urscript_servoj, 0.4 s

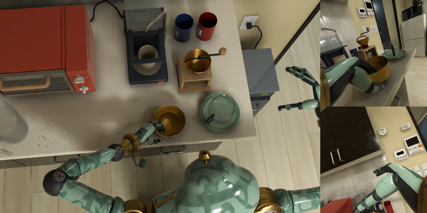R joints 140 90 97 109 121 49 -120, 347 -232 444, 36 91 -22, 89 -26 39, 81, tips 13 -10 103, 18 89 104, 3 90 105. L joints 120 63 32 133 -16 9 -45, 344 78 56, -4 -56 -83, -86 44 -26, 27, tips 13 -19 105, 18 -59 106, 3 -58 105. Torso joints 656. Camera 54 140 1309, 30 -5 -95, -9 -100 3
servoj([2.4392, 1.5743, 1.6844, 1.8951, 2.1041, 0.8525, -2.0884]) # right
rq_move(0) # right
set_thumb([0.013, -0.010, 0.103]) # right
set_index([0.018, 0.089, 0.104]) # right
set_middle([0.003, 0.090, 0.105]) # right
servoj([2.0981, 1.0928, 0.5568, 2.3208, -0.2828, 0.1646, -0.7788]) # left
rq_move(169) # left
set_thumb([0.013, -0.019, 0.105]) # left
set_index([0.018, -0.059, 0.106]) # left
set_middle([0.003, -0.058, 0.105]) # left
set_torso([0.656])

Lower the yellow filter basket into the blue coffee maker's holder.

servoj([2.0807, 1.0941, 0.5658, 2.3177, -0.2894, 0.1684, -0.7806]) # left
rq_move(218) # left
set_thumb([0.014, -0.031, 0.102]) # left
set_index([0.018, -0.050, 0.103]) # left
set_middle([0.003, -0.053, 0.104]) # left
